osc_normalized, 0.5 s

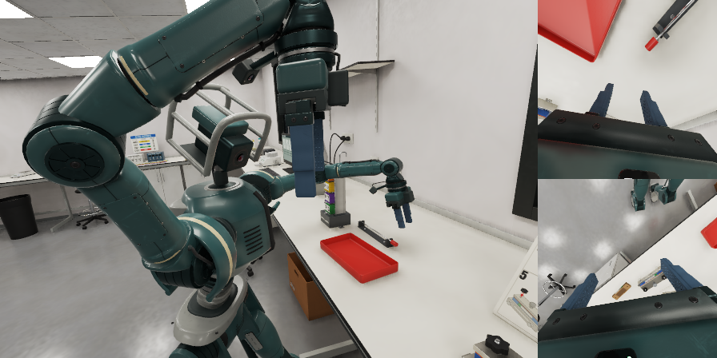R 320 -302 1392, 0 0 -100, 0 100 0, 110. L 568 329 1050, 21 -13 -97, 57 82 1, 48. Base. Camera 359 -609 1463, -29 93 -24, 96 28 -9

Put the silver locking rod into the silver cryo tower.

[0.000, 0.000, 0.000, 0.000, 0.000, 0.000, -1.00, -0.108, 0.360, -0.179, 0.182, 0.203, -0.484, 0.13, 0.000, 0.000, 0.000]
